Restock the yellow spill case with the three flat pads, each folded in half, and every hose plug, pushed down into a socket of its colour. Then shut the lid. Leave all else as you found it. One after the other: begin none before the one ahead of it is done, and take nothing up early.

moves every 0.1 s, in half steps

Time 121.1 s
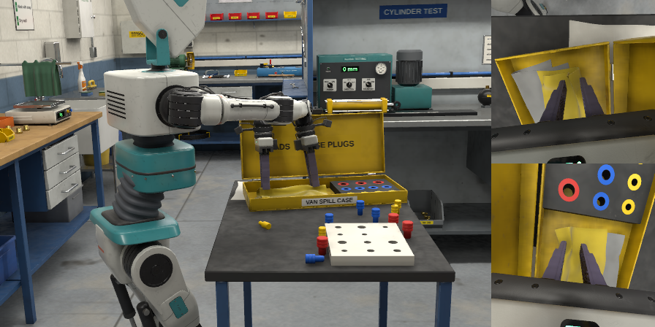C513 R558638750515598488512486402028e525563687 L515638745502599486488514598029e455567801

R497492512506498501500 L499492510506500501500
R499492514506500501500 L499490512506500501500e502484500
R499492512506500501500 L499492512506500501500e502484500
R497494514506500501500 L499492514506500501500
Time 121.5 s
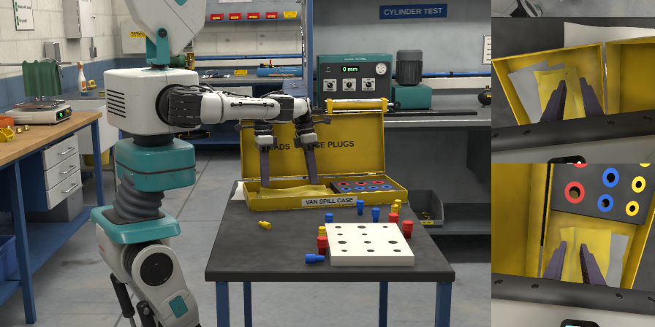C513 R558636753515599493513491401028e526561687 L515636748501600491488509599029e455564801

R499492512506500501500 L499490512506500501500
R499480506506500502500 L499480506506500501500
R500472498508500503500 L500472498508500501500
R500468496508500501500 L500468496508500503500
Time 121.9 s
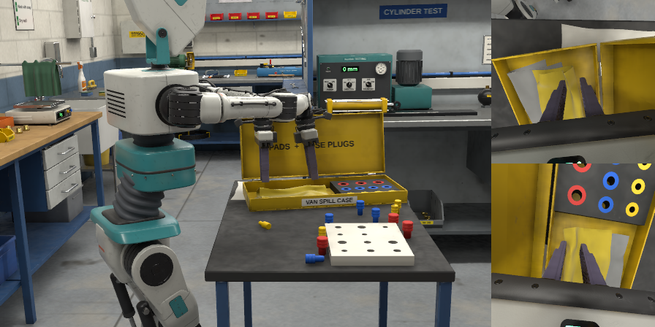C513 R558631754514599498513496401028e528560684 L515631748501600496488504599029e457561800

R500468496506500501500 L501466494506500502500
R501464490 L501464488
R502462480502500500500 L502464482502500500500
R502462476 L504462478
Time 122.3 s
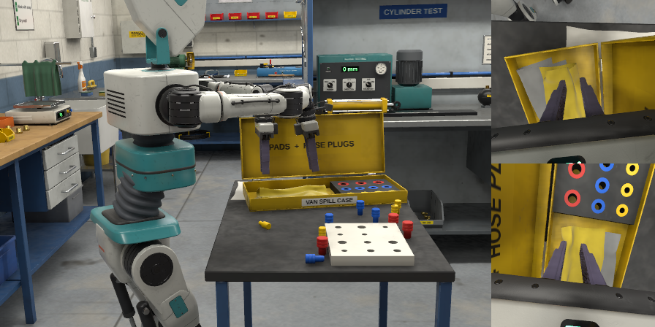C513 R558623751515599501513499401028e532556678 L515623746500600499488501599029e459557798

R504462476 L502460476502500500500
R502462478500500502500 L502460478
R502460478 L502462478
R502462476 L504462478
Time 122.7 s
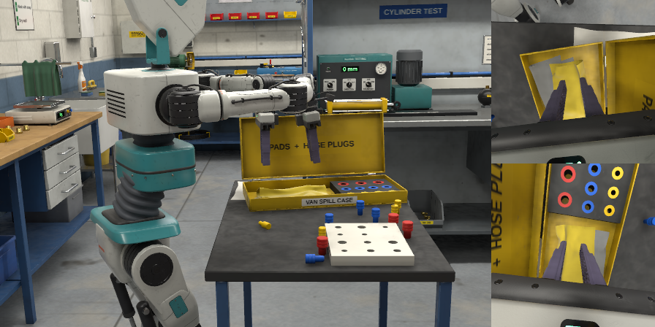C513 R559615746514599501513499401028e534552672 L516614741500600499488501599029e462553794

R504464480502500500500 L504464478502500500500e514472481
R501478488 L503478486
hold
hold
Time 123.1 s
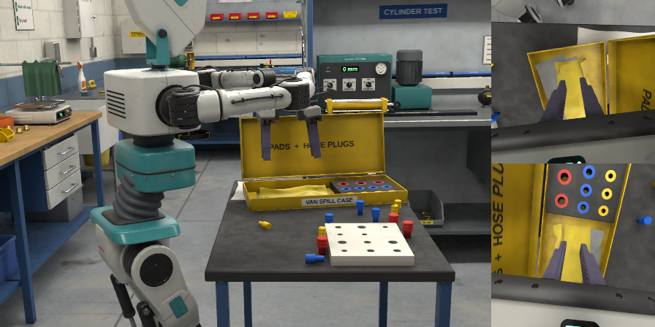C513 R559611744514599502513500401028e536550668 L516611738500600500488500599029e464549792

hold
R477502490498488504532 L469500505500508500518
R452504480498476506500 L439500511500518500500
R442504477498472506500 L429498512500522500500
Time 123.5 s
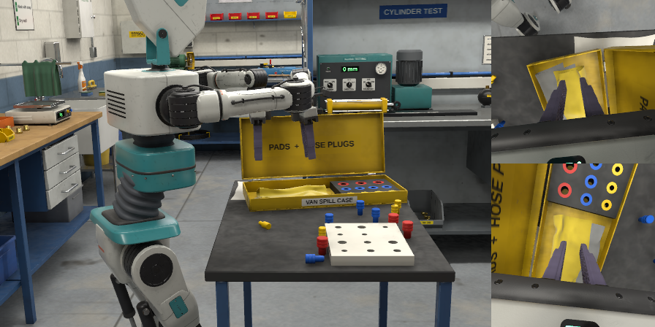C513 R552611741511599503524500403028e537550666 L507611740501600500496500600029e461549796

R440504477495472508500 L429498510500522502500
R442504477495472508500 L429500510500522502500
R442504477497472508500 L429500512500520502500
R442504477497472508500 L429500512500520502500
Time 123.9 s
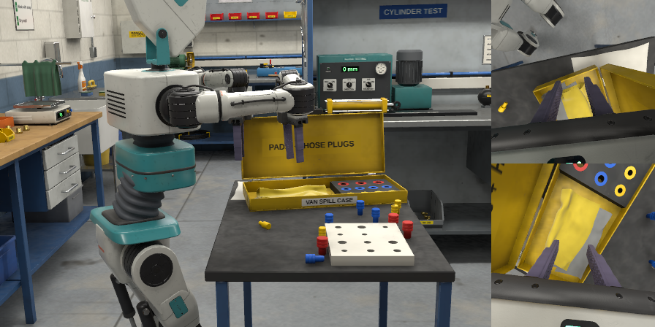C513 R540612736506600502543499409058e538551660 L494610742501600500511500599047e452550804

R444504477495472508500 L431500510500522502500
R442504477495472510500 L431500510500522502500
R442504477497472508500 L433502514500522502500
R443506487498468504500 L447504530500524502500e451498530
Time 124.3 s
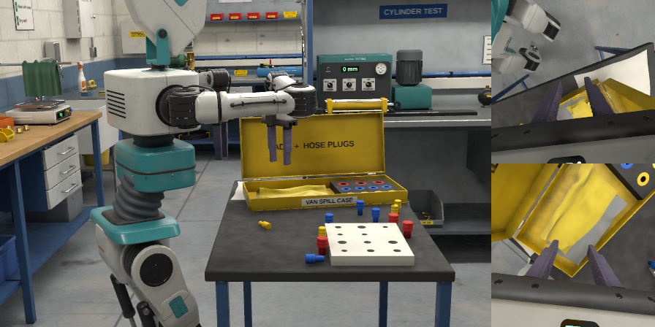C513 R526613731501600501564500423060e539552657 L477611745501600500530500595047e444551811

R442510501498466502500 L462506547500528502500
R441510507498464502500 L469510556500532502500
R441510507500464502500 L469510556500532502500
R443508505500464502500 L469508554502530500500
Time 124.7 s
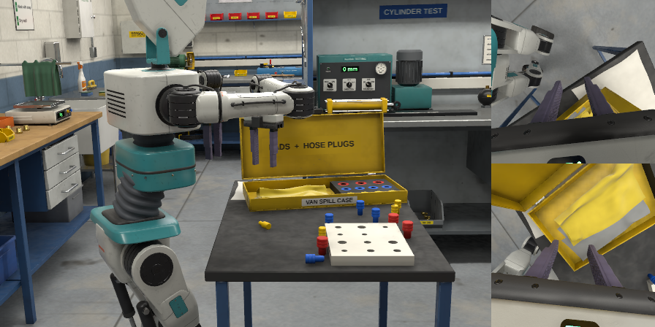C513 R513615732500600500583500444060e538553661 L470612757500600500551500586047e429552818

R443508505500464500500 L471508554502530500500
R441510505500466500500 L471508554500532500500
R441510505500466500500 L471510556500532500500
R441508507500464502500 L469510556502532500500
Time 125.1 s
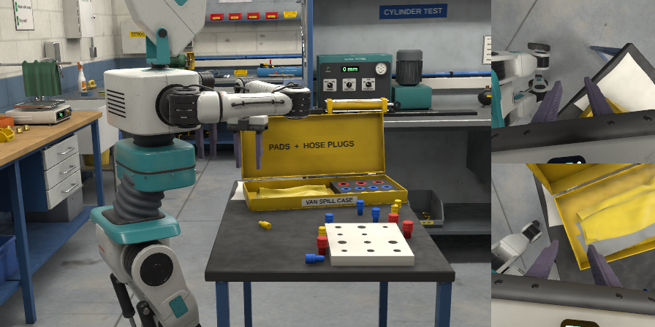C513 R500617733501600500595499468060e536555667 L463615769500600500571500571047e412554822

R445508507500464502500 L473508554502532500500
R457512512500472500500 L490510549500530502500
R470518518500480500500 L506514547500528502500
R478520520500484502500 L514514545502528500500
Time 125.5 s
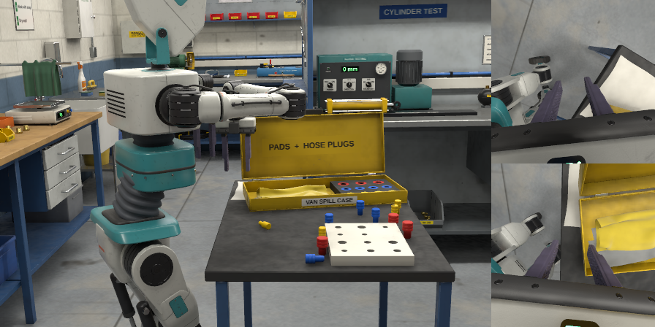C513 R492620736500600500599500487060e534556674 L461617779500600499583501555047e401556823

R480518520500484500500 L514512545502528500500
R478516520500484500500 L514514543500530500500
R478516520500484500500 L516514544500530498500
R478518520502484500500 L516512546502528498500
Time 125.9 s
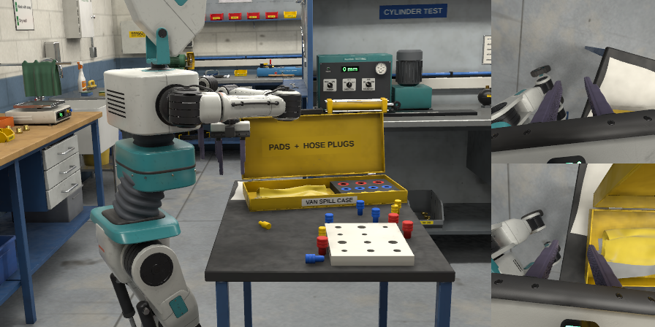C513 R487624741500600500600500501060e531558680 L465620790500600500595500532047e398557823

R478518520502484500500 L514512545502528500500
R476518520500484500500 L514514543500528500500
R480518520500486500500 L515514541500526498500
R489522513500492500500 L512512527500518498500
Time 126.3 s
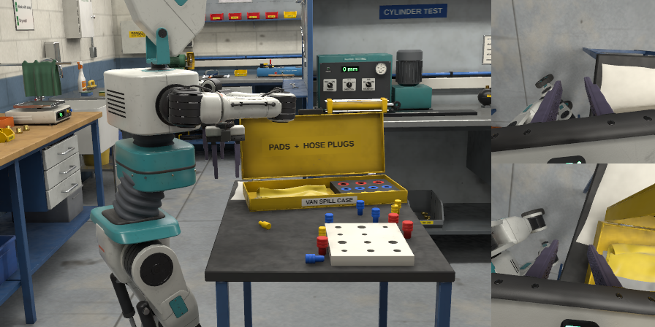C513 R482628745500600500599500512060e527560685 L468623799500600500599500513047e397558822

R499526506 L511512509502510500500
R504532502 L512516501502508500500
R506538502 L514520501500508500500e512500501
R506540504 L512520503500508500500
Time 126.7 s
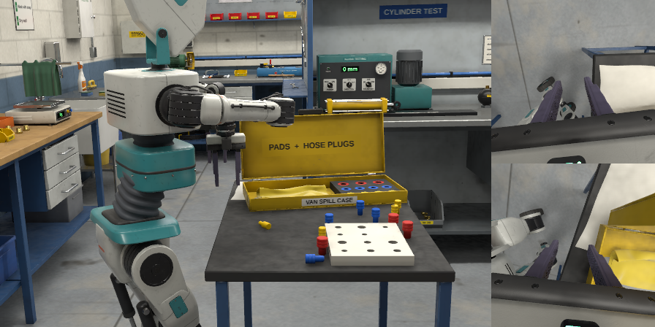C513 R483636746500600499599500512060e526564685 L471627800499600500600501506047e399558823

R506538502 L514518503500508498500
R506534502502498500500 L512516503500506498500
R504528502 L510514503500504500500
R502516500500500500500
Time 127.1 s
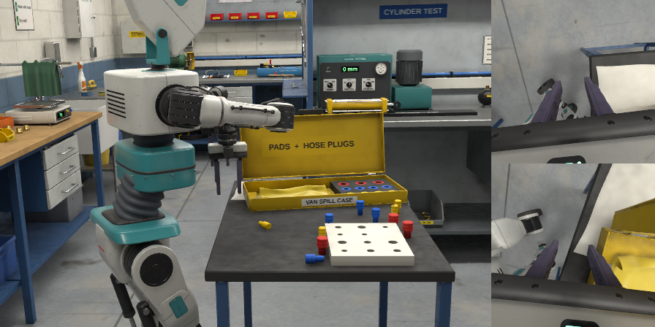C513 R484642746500600500599500513060e526567685 L473630801500600500600500502047e401559823

hold
L500500500
R500498500
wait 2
R504500500 L504500498500502500500
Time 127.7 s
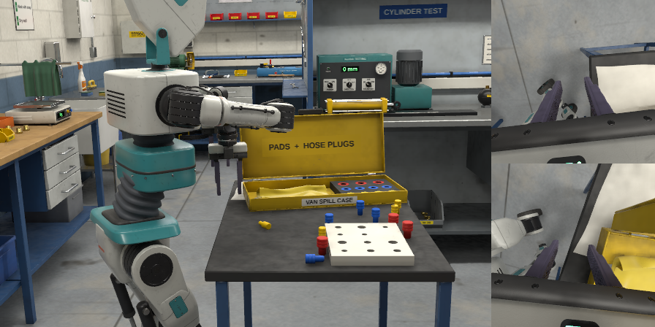C513 R484643746500600500599500513060e526568685 L473630801500600500600500502047e401559823

R508500501 L508500499
R512500501 L512500499
R514500501 L516500499500502500500
R514500499 L516500499
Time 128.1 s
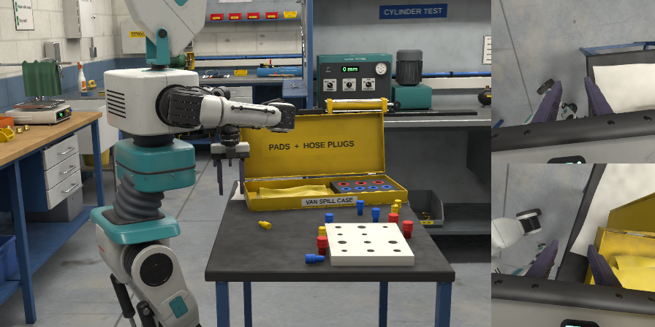C513 R486643747500600500599500513060e527567684 L476630801500600500600500500047e404560823

R516500499 L518500498
R522500500 L518500498500502500500
R528500500 L520500498
R536502501 L522500498500502500500
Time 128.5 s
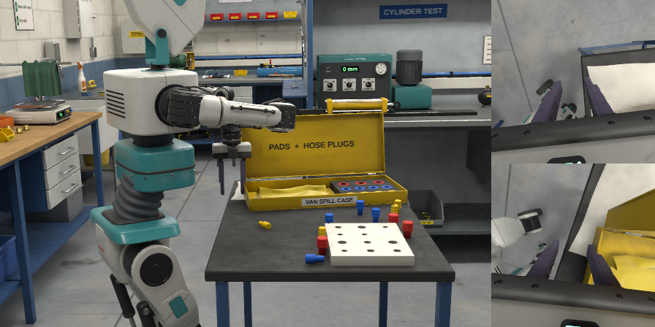C513 R487643747498600500599502513057e527567683 L479630800500600500600500499047e408560822

R542502500 L522500498500504500500
R550502500 L524500498
R544502500 L524502498
R540502499 L522502500500502500500
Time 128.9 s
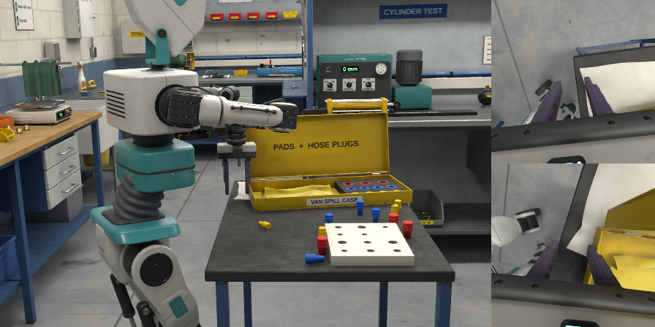C513 R491643747498600500599502513058e528567681 L484630800500600500600500497047e413561822

R540502499 L520502500
R542502500 L520500498500502498500
R542502502 L520500498
R538502501 L520500500502502500500
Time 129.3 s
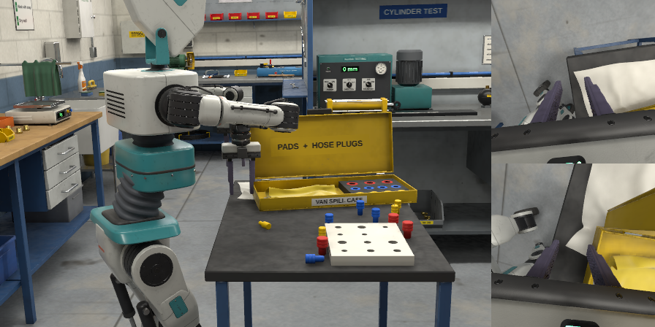C513 R495643747498600500599502513058e529567680 L488630799500600500600500496047e416561821

R536502501 L518502500
R536502499 L514502499500502500500
R538502499 L512502499
hold
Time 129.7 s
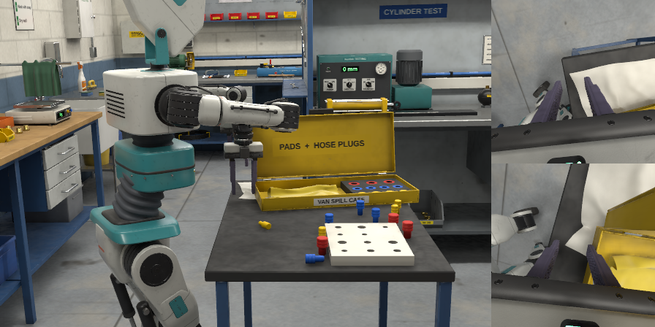C513 R497643747498600500599502514057e530567679 L491630799500600500600500494047e419561820

R532502501
L502500500
hold
R520502500500502496466 L504502500
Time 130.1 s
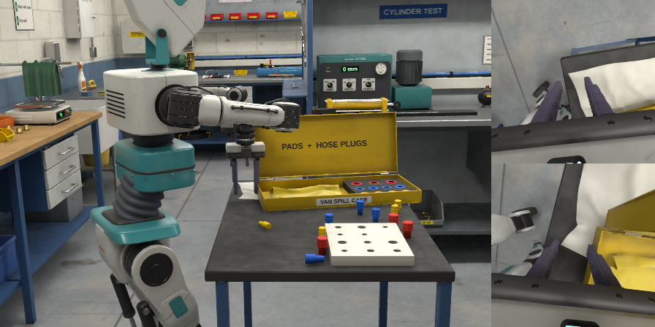C513 R498643747499600500599501513058e530567679 L492630799500600500600500494047e420561820

R518500504500506496500 L508512497500496500500
R514500505501508494500 L513524491500492502500
R511500507501508494500 L517528489500492502500
R509498509501510494500 L517526489500492500500
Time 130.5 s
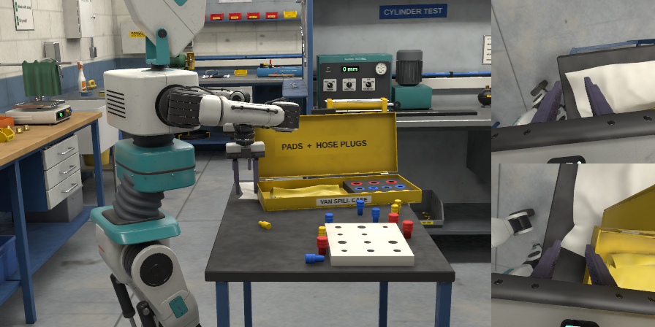C513 R500643748501600500600499509040e530566680 L494634797499600500600501499047e423563819

R493498507500508496500 L515526489500490498500
R491498507500508496500 L513526489500492498500
R499504506500512496500 L509526493500496500500e512506495
R505508506500514496500 L506524495e508502497
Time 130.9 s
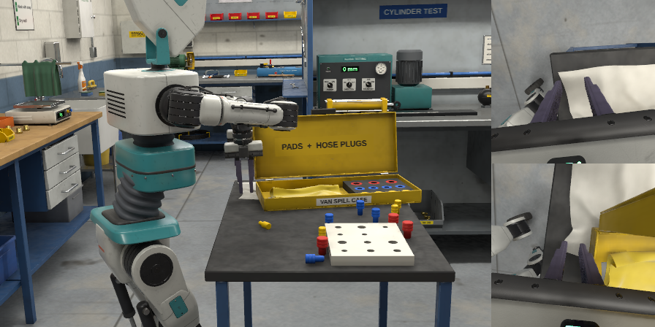C513 R499643749504600500600496501024e528566682 L497640795500600500600500504047e426565818

R505510506500516496500 L506522495
R505510508500514496500 L502522496
R504510504500508498500 L500520498
R502512502 L502514500
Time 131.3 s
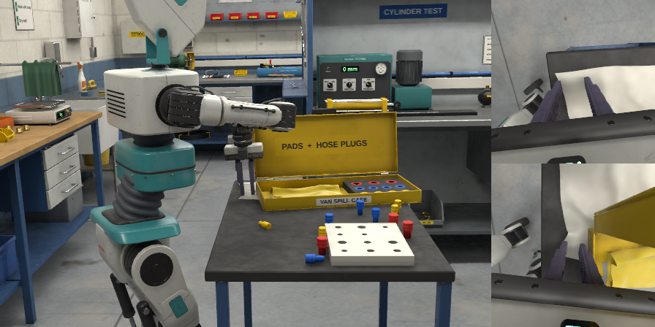C513 R500645751507600500599493491024e527567683 L498645795500600500600500504047e427567817

R500512500 L502512500
R500512500 L500512500
R500508500
hold
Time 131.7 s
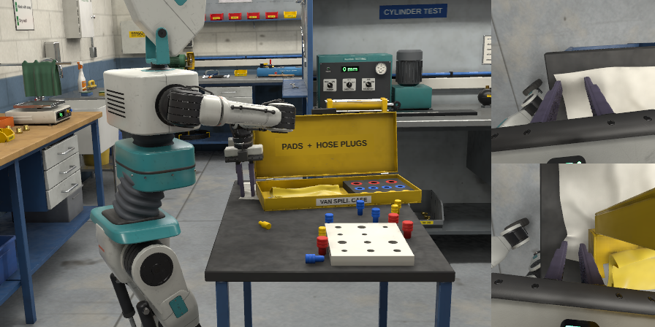C513 R500646751506600500599494491024e527568683 L498647795500600500600500504047e427568817

hold
R506508499498500498519
R510508499
R516508497
R514508497500500500500
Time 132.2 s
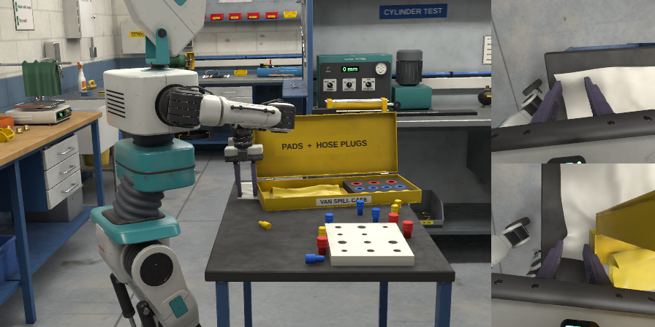C513 R500646751506600499600494492041e527568684 L498647795500600500600500505047e427568817

R524508498 L500506500
hold
hold
R530508499500504496521
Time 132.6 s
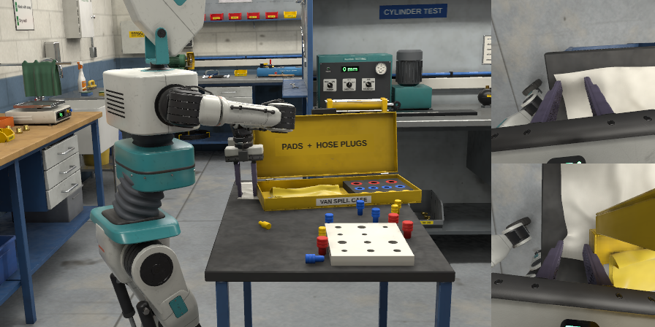C513 R500646751505600500600495492040e527568683 L498647795500600500600500504047e427568817

R536508497
R542510498
R554510497499504492500
hold
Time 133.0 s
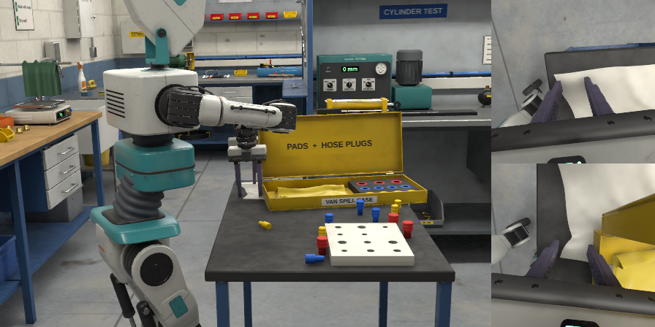C513 R502646751504600500600496493059e528568682 L498647795500600500600500504047e427568817

hold
R529510494498500496481 L504506500500500500490
R525510494498496496500 L508506501500500502490
R521510494498496498500 L510506499500500502490
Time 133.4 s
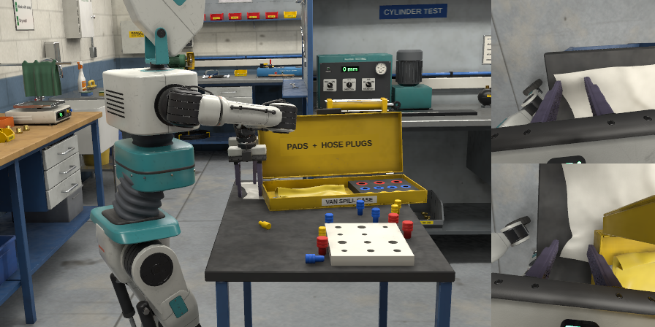C513 R503646750505600500600495496049e528568682 L498647795500600500600500505043e428568817

R516510495498496498500 L512506499
R504506496500496500500 L506506501500500500495
hold
hold
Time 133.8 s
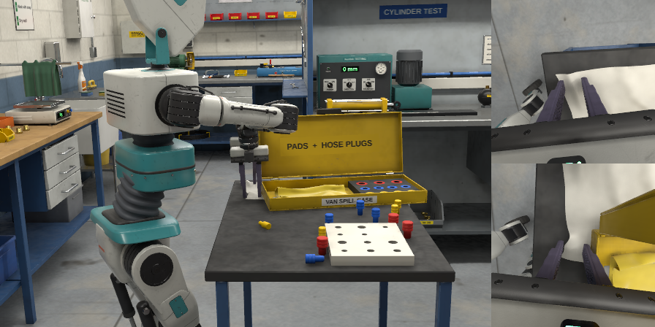C513 R504647750504600501600497497040e529568681 L500647795500600501600500505032e429568817

hold
hold
hold
R508506497498496498490 L504506500500500500490
R512506497498492498490 L508506501500500500490
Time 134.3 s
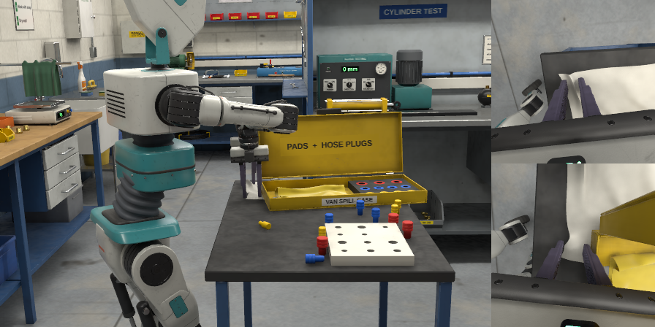C513 R504647750503600501600497499040e529568681 L500647795500600501600500505023e429568816

R516506495498492498490 L510506499500500500494
R518506496498494498490 L512506499
R514506497498496498490
R510506499
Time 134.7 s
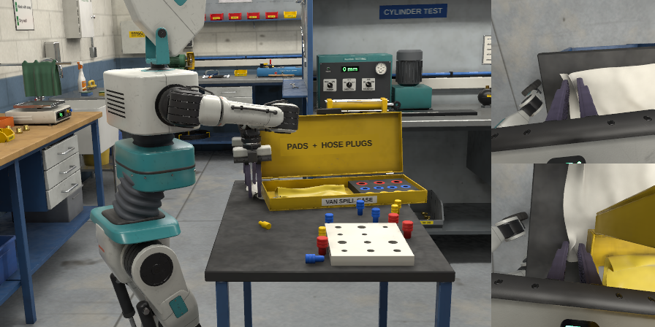C513 R506647750504600500600496503020e529568680 L501647795500600501600500505017e431568816

hold
hold
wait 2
R506506499500498500490 L506506501498500500492
R508506499500498500490 L508506501498500500492
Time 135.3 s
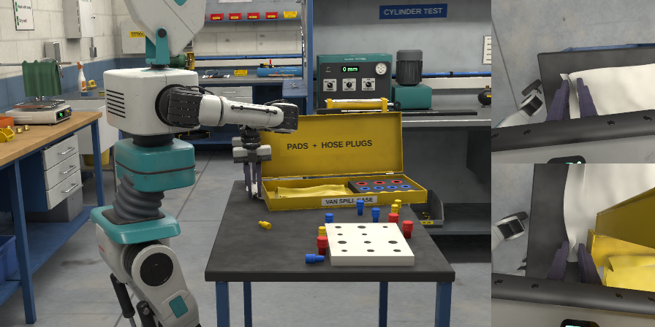C513 R506647750504600500600496503020e529568680 L501647795499600500600501505017e431568816

R512506499500498500490 L508506499500500498492
R512506499 L510506499500500498500
R506506499500498500494 L506506501500500500494
R506506499498500500494 L504506500
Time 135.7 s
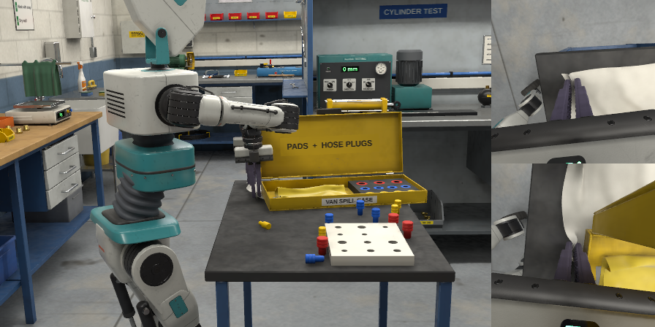C513 R507647750504600501600496505006e529567680 L502647794500600500600500505008e432568815

R506508499498500500500
hold
hold
hold
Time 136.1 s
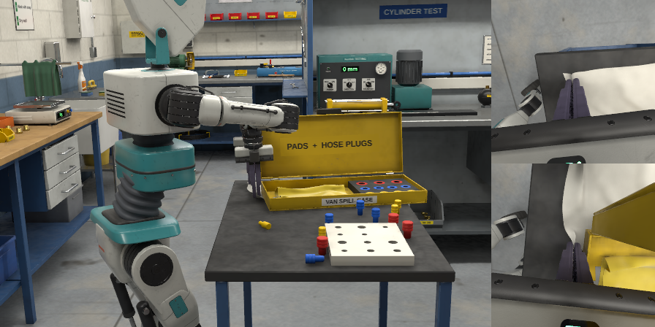C513 R507647750504600500600496505003e529567680 L503647795500600501600500505003e432568815

R500498498500500504500 L500498500
R496490500499500508500 L498492502
R492490503 L496492504
R490496503500500502500 L494494505
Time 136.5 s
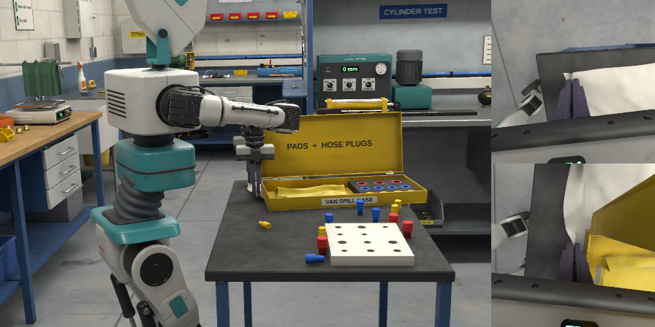C513 R507645750500600500600500505003e530567679 L502645795500600501600500505003e431568816

R486500505 L491498507
R486500505 L489500507
R484498505 L487500507
R482500504 L487500509
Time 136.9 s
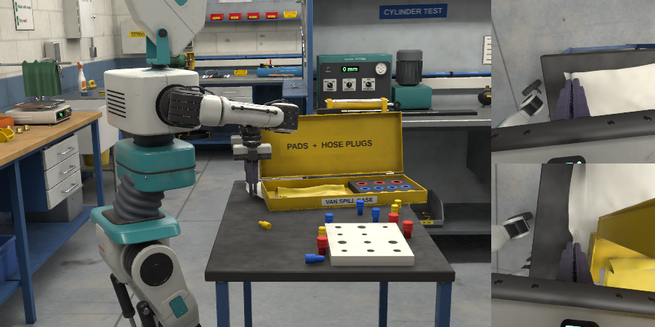C513 R504645751500600500600500505003e529567681 L500645796500600500600500505003e429567817

R481500506 L487500511
R479500506 L485500513
R477498506 L483500513
R474498504 L483500515
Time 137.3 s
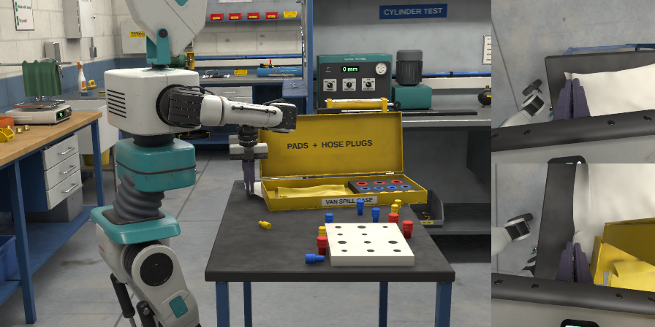C513 R502645753501600500600499504003e527567683 L498645797501600499600499504003e426567818

R472500504 L480502518
R472500504 L480502518
R472500504498498504490 L482500519
R474500502 L485500517
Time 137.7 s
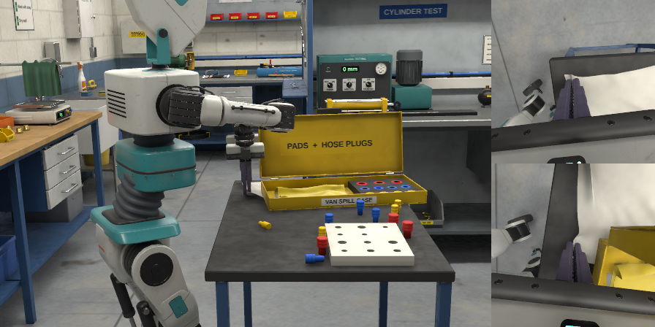C513 R499645754502600501600498505003e526567685 L496645798501600499600499504003e423567819

R478500498
hold
R486500499500500504500 L491500509502500502500
R500500500
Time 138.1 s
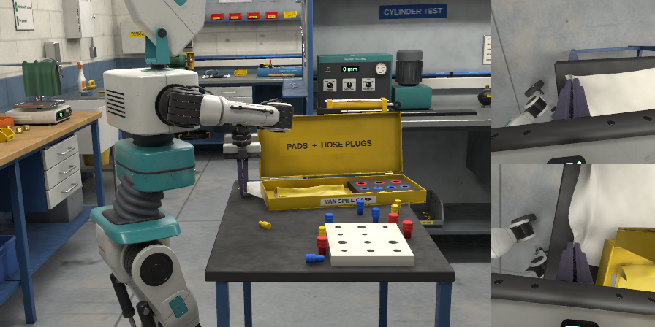C513 R496645754500600500600500505002e525568686 L494645800500600500600500505003e422567819

hold
L502500498
L500500500
hold
hold
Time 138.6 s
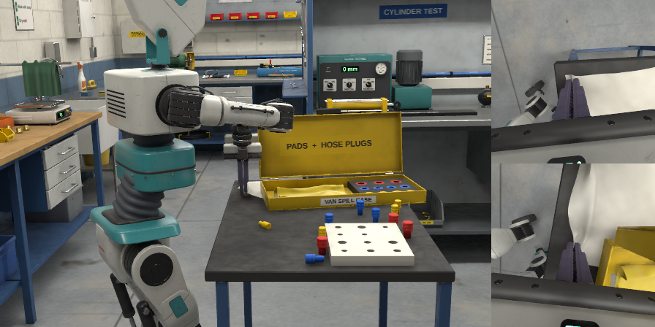C513 R496645754500600500600500505002e525568685 L494645800500600500600500505003e422567819

R492494499 L494496499
R486488501500502500500 L486490501500502500500
R482486502 L484486503
R480488500500502500500 L486486505500502500500
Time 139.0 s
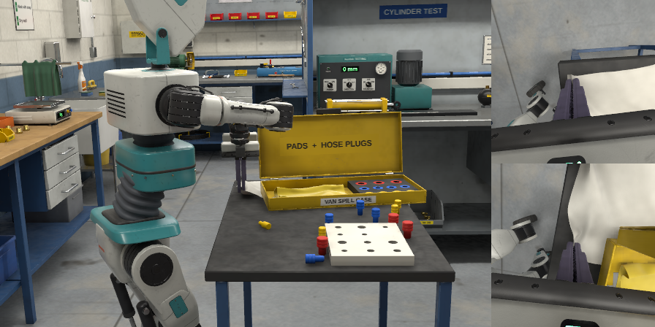C513 R494643754500600500600500504002e525567686 L492643800500600500600500504003e420566820

R482488500 L486488503
R482486500500502500500 L484488503500502500500
R482486500500504502500 L484486503500504500500
R482486500 L486486503
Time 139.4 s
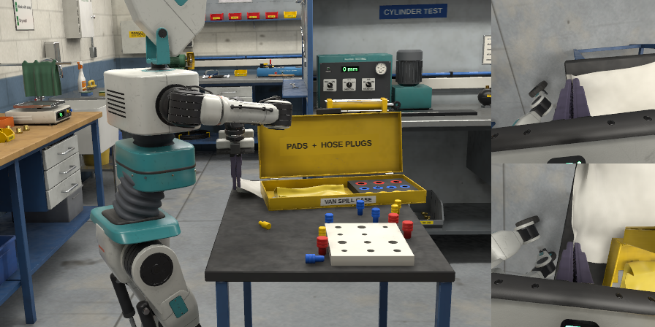C513 R490640754500600500600500502002e524566688 L489640801500600500600500502003e416565821

R488484501 L490482503
R492480501 L494480501
R496478500 L496478502
R496478500 L494478501
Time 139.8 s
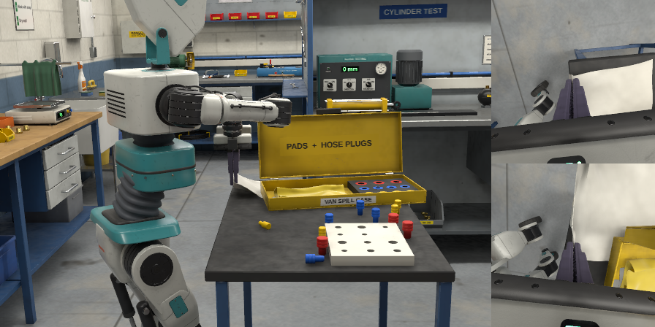C513 R488636754500600500600500502002e524564688 L487636801500600500600500501003e415563821

R496476500 L496478502
R494476499 L496478500e498486502
R496478500 L496478500e498486502
R496478500 L496478502e496490502
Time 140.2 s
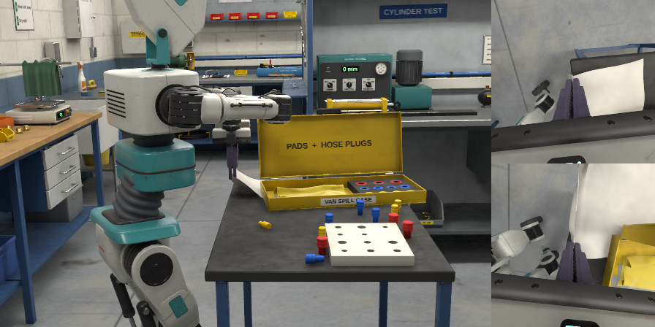C513 R487631754500600500600500502002e524561689 L486631801500600500600500501003e414560822

R494478501 L496478502e496490502
R494478499 L496478502
R498478500 L496478502
R502478500 L498476500
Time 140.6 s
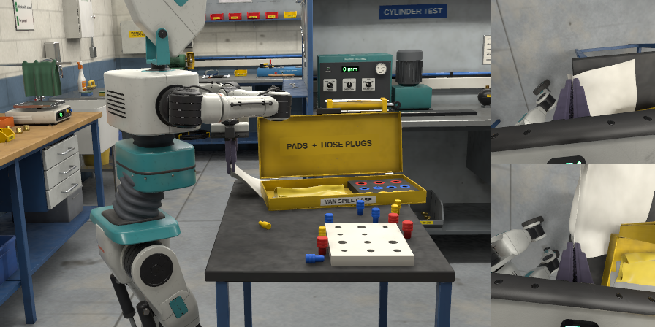C513 R486626754500600500600500502002e524559689 L485626802500600500600500501003e413558822

R500478500 L500476500
R500478498 L500478500
R500478498 L500478500
R500478500 L500478500
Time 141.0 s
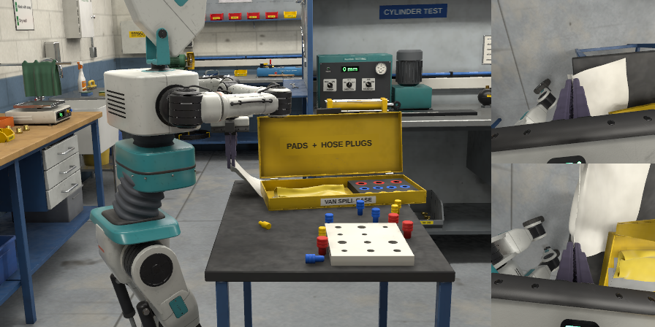C513 R486621754499600500600501502002e524556689 L485621802500600500600500501003e413557822

R500476500 L500478502
R498476500498500500500 L500478502
R498478498 L500478500
R498478498 L500480500
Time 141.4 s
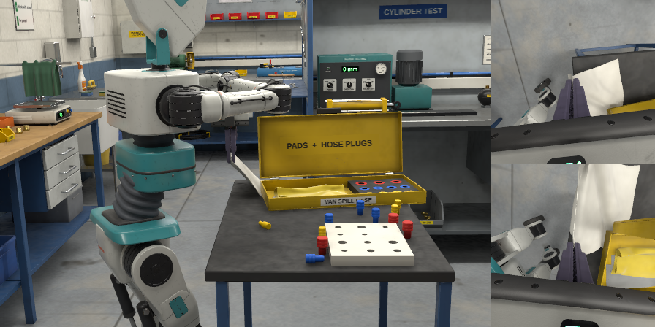C513 R486617754500600500600500502002e524554690 L485616802500600500600500501003e413555822

R498484500 L500486500
R498494500
hold
hold
hold
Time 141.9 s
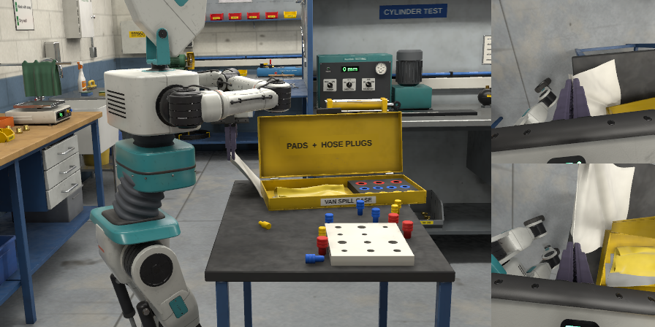C513 R486614754500600500600500502002e524553690 L485614802500600500600500501003e413555822

R502488498 L502492500
R504476496 L504484496
R506470495 L504480494
R506470495 L506482495
